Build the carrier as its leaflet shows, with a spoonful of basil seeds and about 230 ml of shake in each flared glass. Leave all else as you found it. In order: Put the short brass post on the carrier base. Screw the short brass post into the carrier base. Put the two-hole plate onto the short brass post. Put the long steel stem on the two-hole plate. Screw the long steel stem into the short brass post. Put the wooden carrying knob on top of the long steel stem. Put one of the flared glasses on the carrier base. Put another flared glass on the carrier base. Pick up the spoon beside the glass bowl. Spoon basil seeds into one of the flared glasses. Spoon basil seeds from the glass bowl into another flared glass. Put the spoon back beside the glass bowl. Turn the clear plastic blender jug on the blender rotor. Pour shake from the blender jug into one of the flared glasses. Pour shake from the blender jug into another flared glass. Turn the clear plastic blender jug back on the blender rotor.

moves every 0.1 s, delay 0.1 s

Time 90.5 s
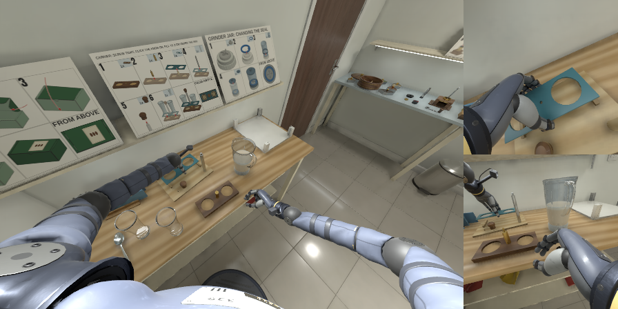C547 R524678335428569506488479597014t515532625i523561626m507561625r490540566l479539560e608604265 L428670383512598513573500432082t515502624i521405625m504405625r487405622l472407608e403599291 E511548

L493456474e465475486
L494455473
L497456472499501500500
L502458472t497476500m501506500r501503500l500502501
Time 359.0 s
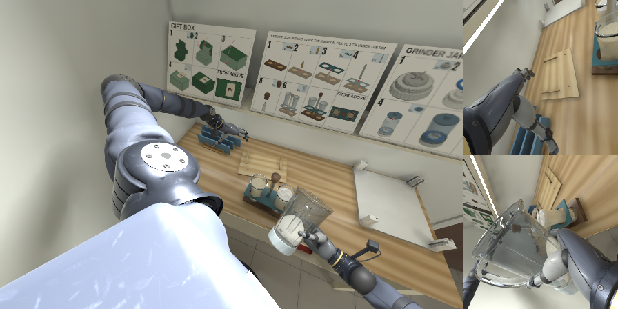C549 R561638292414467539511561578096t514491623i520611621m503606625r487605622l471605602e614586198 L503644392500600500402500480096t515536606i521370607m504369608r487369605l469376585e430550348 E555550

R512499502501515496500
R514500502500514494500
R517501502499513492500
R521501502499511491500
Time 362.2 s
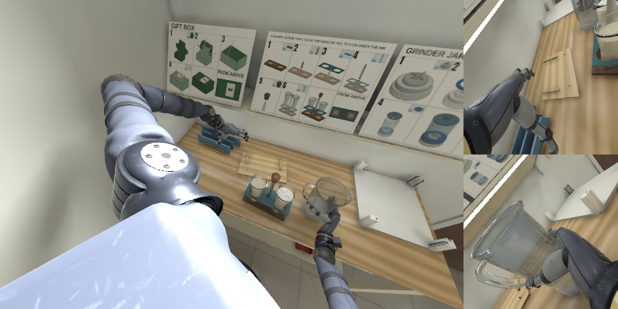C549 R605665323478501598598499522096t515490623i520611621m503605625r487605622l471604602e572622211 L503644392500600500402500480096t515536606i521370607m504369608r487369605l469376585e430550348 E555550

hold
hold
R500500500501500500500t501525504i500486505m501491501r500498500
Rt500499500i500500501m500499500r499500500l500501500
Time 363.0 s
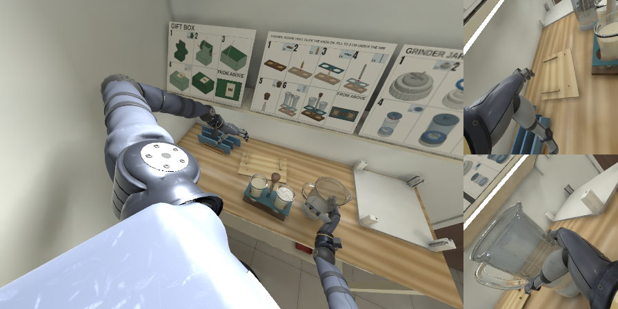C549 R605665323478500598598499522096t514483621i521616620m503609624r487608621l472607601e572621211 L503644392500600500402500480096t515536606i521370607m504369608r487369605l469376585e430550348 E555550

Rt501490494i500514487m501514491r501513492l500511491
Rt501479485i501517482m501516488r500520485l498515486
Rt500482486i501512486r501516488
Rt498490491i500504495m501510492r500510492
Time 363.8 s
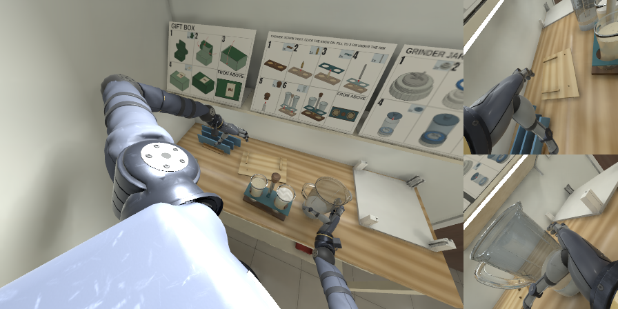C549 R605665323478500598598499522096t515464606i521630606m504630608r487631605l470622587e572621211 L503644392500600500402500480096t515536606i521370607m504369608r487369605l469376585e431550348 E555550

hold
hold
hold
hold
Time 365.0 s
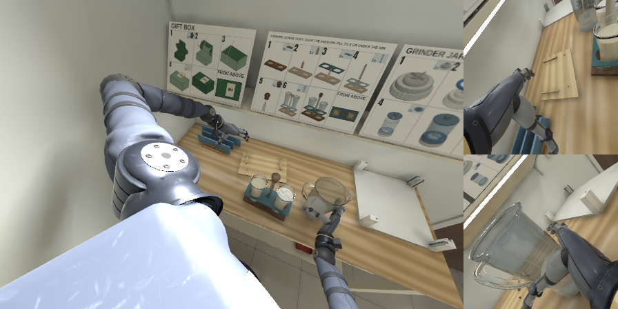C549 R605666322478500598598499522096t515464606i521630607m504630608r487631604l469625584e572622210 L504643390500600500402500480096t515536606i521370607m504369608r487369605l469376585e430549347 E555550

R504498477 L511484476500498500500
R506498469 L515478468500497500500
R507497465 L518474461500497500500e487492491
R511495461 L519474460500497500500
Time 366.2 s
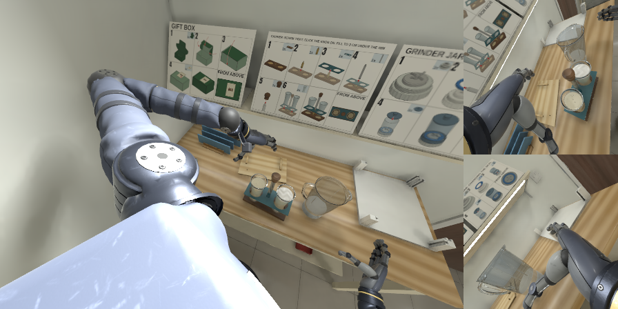C549 R623658277478500598598499522096t515464606i521630607m504630608r487631604l469625584e584616167 L531615345500600500407500464096t515536606i521370607m504369608r488369605l469376585e430548348 E555550

R506498491 L541492470500495500500
R502499497 L544494469499494500500e563522526
L545494469500494500500e569520522
L543495471500494500500e569517515
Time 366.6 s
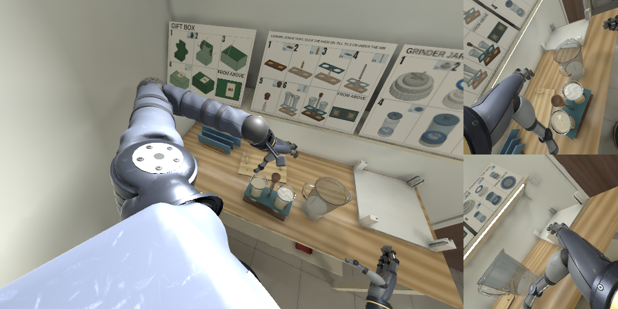C549 R624658274478500598598499522096t515464606i521630607m504630608r487631604l469625584e585615164 L549612332500600500410500456096t515536606i521370607m504369608r487369605l469376585e455558358 E555550

L540497473500495500500
L541500478500495500500
L544505482500495500500
L547512489500495500500
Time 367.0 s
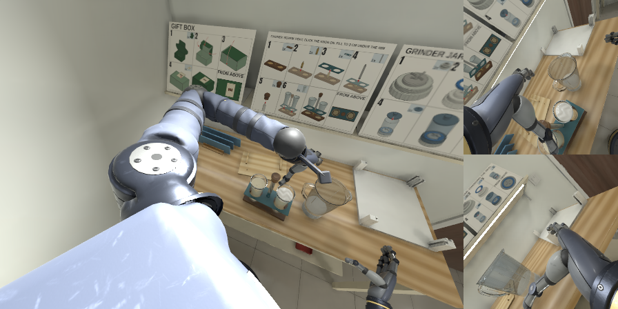C549 R624658274478500598598499522096t515464606i521630607m504630608r487631604l469625584e585615165 L570613321500600500415500448096t515536606i521370607m504369608r488369605l469376585e483565360 E555550

L547518495500495500500
L545521499500495499500e541511488
L542522501500495499500
L542522503501495499500
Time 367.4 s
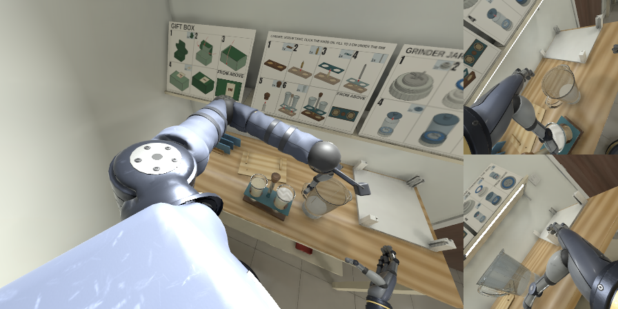C549 R624658274478500598598499522096t515464606i521630607m504630608r487631604l469625584e585615164 L587620321500600499419499442096t515536606i521370607m504369608r487369605l469376585e501570355 E555550

L543523502500496500500
L537520502500497500500
L528515502501497499500
L518510502
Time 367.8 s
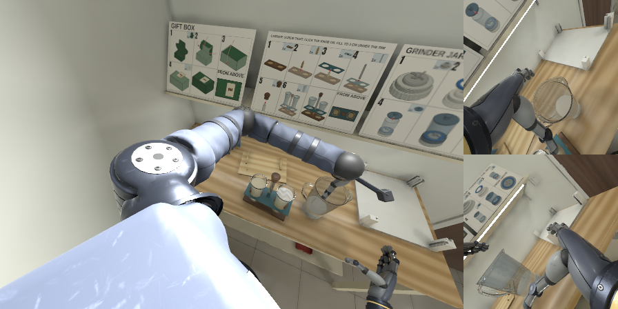C549 R624658274478500598598499522096t515464606i521630607m504630608r487631604l469625584e584615164 L603628322499600500422499437096t515536606i521370607m504369608r487369605l469376585e514575348 E555550

L510506502500499499500
L504503501
hold
hold
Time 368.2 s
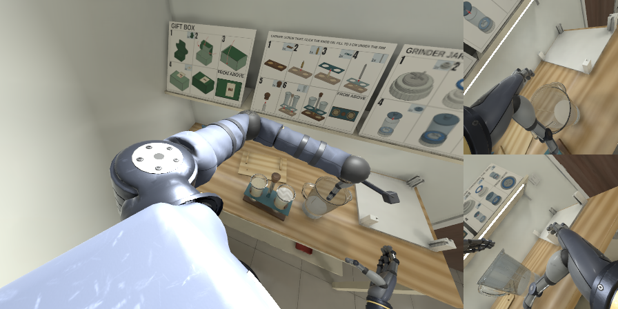C549 R624658274478500598598499522096t515464606i521630607m504630608r487631604l469625584e585615164 L606630322500600500423500437096t515536606i521370607m504369608r487369605l469376585e516576346 E555550

hold
hold
hold
hold
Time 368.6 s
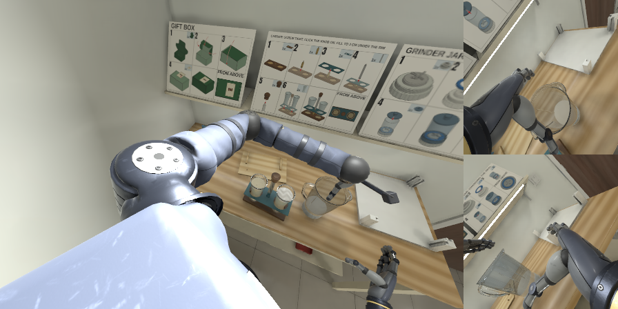C549 R624658274478500598598499522096t515464606i521630607m504630608r487631604l469625584e585615164 L606630322500600500423500437096t515536606i521370607m504369608r487369605l469376585e516576347 E555550

L500500501
hold
hold
hold
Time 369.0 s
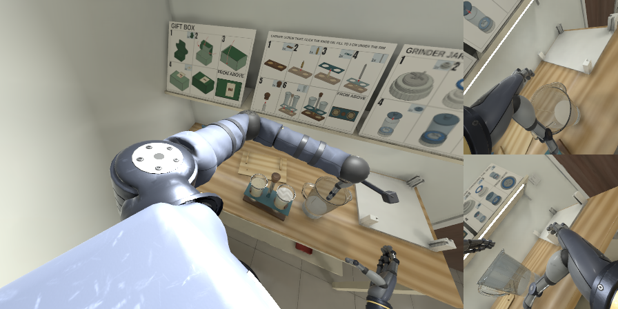C549 R624658274478500598598499522096t515464606i521630607m504630608r487631604l469625584e585615164 L606630322500600500423500437096t515536606i521370607m504369608r487369605l469376585e516576347 E555550

L499504501
L498510501e499501500
L498517501
L499520501
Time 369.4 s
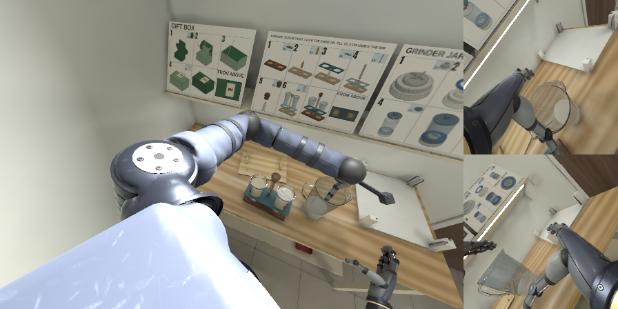C549 R624658274478500598598499522096t515464606i521630607m504630608r487631604l469625584e585615164 L606634323500600500423500437096t515536606i521370607m504369608r487369605l469376585e516577346 E555550

L499521501
L500517500
L500511500
L500507500
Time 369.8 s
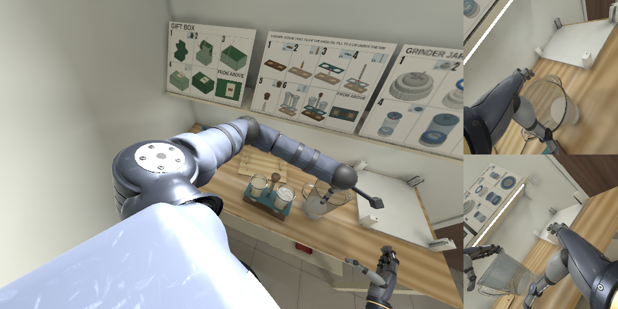C549 R624658274478500598598499522096t515464606i521630607m504630608r487631604l469625584e585615164 L605642323500600500423500437096t515536606i521370607m504369608r487369605l469376585e515581345 E555550

L500504500
hold
hold
Lt500495506i500506505m500505505r500505504l502505506
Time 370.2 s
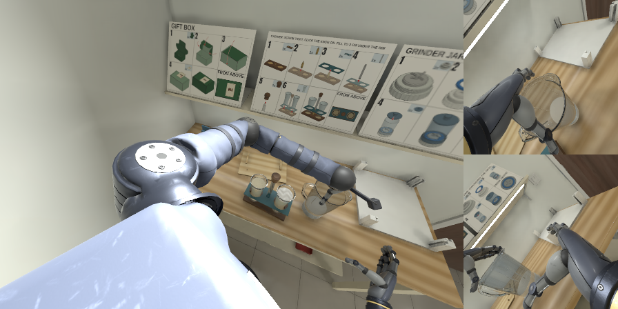C549 R624658274478500598598499522096t515464606i521630607m504630608r487631604l469625584e585615165 L606643323500600500423500437096t515537606i521370607m504369608r488369605l469376585e515581345 E555550

hold
Li500506505m500506505r500505504l502505505
Lt501500500i500505504m500506504r500504504l501505505
Lt501502497i500505504m500506504r500504504l501504504
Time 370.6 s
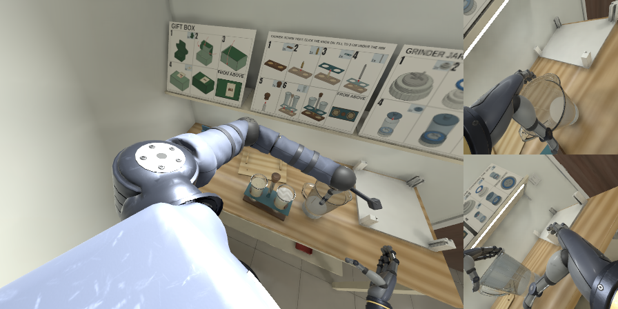C549 R624658275478500598598499522096t515464606i521630607m504630608r487631604l469625584e585615165 L606642323500600500422500437096t515533610i521377613m504376614r488375609l472382591e515581345 E555550

Li500505504m500506504r500504504
Li500505504m500505504r500506504l500505504
Li500506504m500505504r500506504l500505504
Lm500505504r500506504l500505504
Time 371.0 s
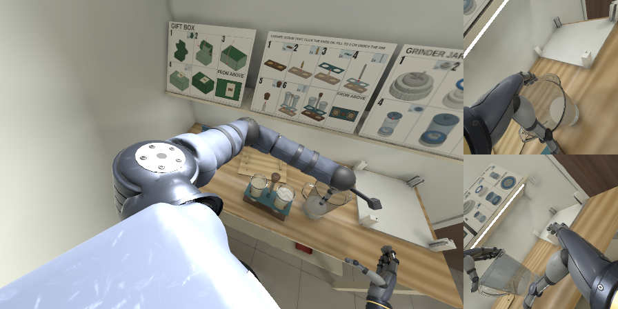C549 R624658274478500598598499522096t515464606i521630607m504630608r487631604l469625584e585615164 L606643323500600500423500437096t515536607i521382617m504383619r488381614l472388597e515581345 E555550

Li500501500m500506503r500505503l500505504
Lm500506503r500505503l500505503
Lm500506503r500505503l500505504
Lt500496503i500505502m500502500r500504503l500501500
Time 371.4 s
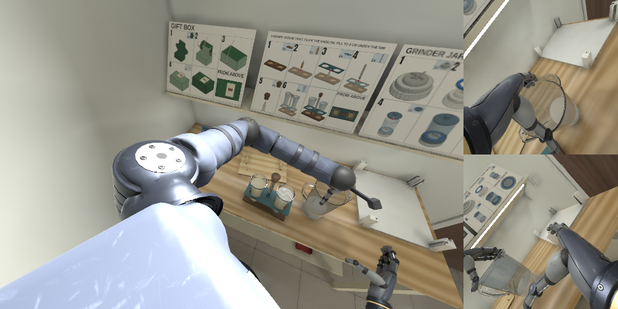C549 R624658274478500598598499522096t515464606i521630607m504630608r487631604l469625584e585615164 L606643323500600500423500437096t515536607i521382617m504388622r488388618l472394601e515581345 E555550

Lt500485510i500512505m500506501
Lt501473515i500520507m500511501l500498499
Lt501472513i500519506m500512502
Lt500476509i499525508m501520504r500509502l500501501
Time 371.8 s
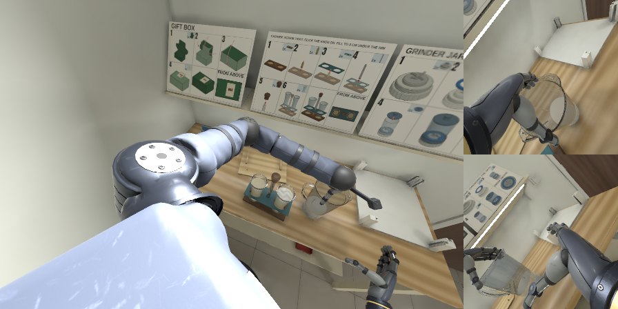C549 R624658274478500598598499522096t515464606i521630607m504630608r487631604l469625584e585615165 L606642323500600500422500437096t517524617i521385618m503388622r488389620l472392600e515581345 E555550

Lt499472508i499528508m501522504r500510503l500505503
Lt497472508i499529508
Lt495472508r501508502
hold
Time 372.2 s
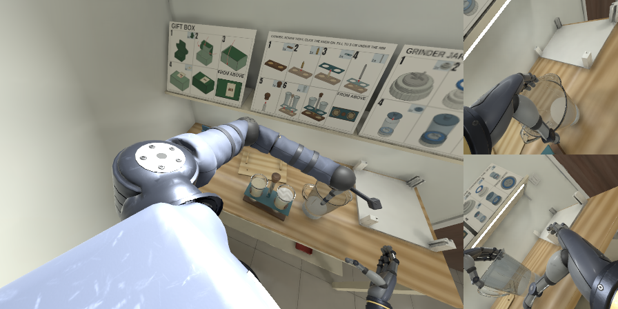C549 R624658274478500598598499522096t515464606i521630607m504630608r487631604l469625584e585615165 L606642323501600500423500437096t518525617i521387619m503390624r487394621l472397603e515581345 E555550

L500502499500499501500t494473508
L500501499500498501500
L500501499500495500500t494474507m502521502
L500501500500492500500
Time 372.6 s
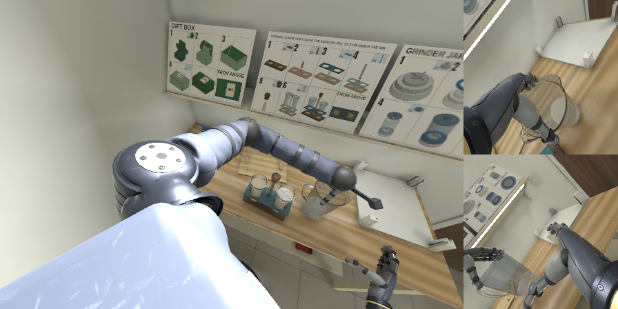C549 R624658274478500598598499522096t515464606i521630607m504630608r487631604l469625584e585615164 L606642323501600500425500434096t516526617i521387620m503390624r488394621l472397603e516581344 E555550

L500500500500489501500t494475507r501508502
L501500501500485501500e511501492
L501500501500483500500
L500500501500482500500
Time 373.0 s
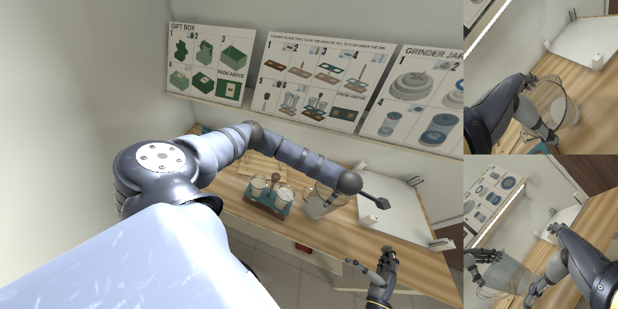C549 R624658274478500598598499522096t515464606i521630607m504630608r487631604l469625584e585615165 L606642323501600500440500420096t516526617i521387620m504390624r488394621l472397603e519583341 E555550

L499500501500482501500
L500501501500482501500
L500501500500483501500i499528507m501522502r501509502
L500501500500482501500
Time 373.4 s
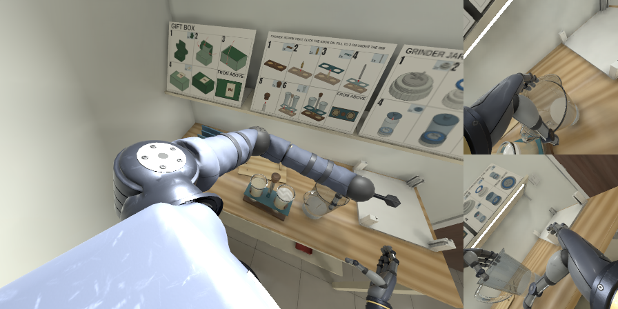C549 R624658274478500598598499522096t515464606i521630607m504630608r487631604l469625584e585615165 L606642323500600500463500407096t516526617i521387620m504390624r488394621l472397603e524585336 E555550

L500501500500482500500e513501488
L501501500500482500500
L501501501500482501500t496476507i498529507m501523502r500510503
L500501502500482501500
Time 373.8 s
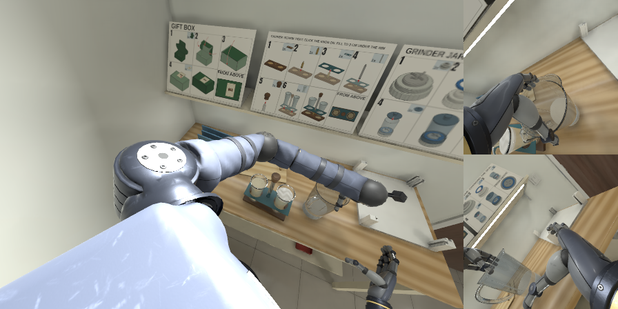C549 R624658275478500598598499522096t515464606i521630607m504630608r487631604l469625584e585615165 L606642324500600500492500400096t516526617i521387620m504390624r488394622l472397603e529586331 E555550

L500501501500483501500
L500501501499483500500
L500501501499482500500
L499501500500483500500
